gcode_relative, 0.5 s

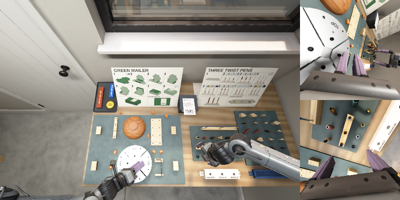R 219 -299 990, 0 0 -100, -86 -51 0, 94. L 165 53 974, 47 -64 -61, 9 -65 75, 20. Base. Head 0 69. Camera 216 0 1813, 36 0 -93, 0 -100 0

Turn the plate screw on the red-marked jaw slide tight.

T2 G91 G1 X1.4 Y-1.4 Z-3.7 A-2.8 B35.2 C32.2 S19.7
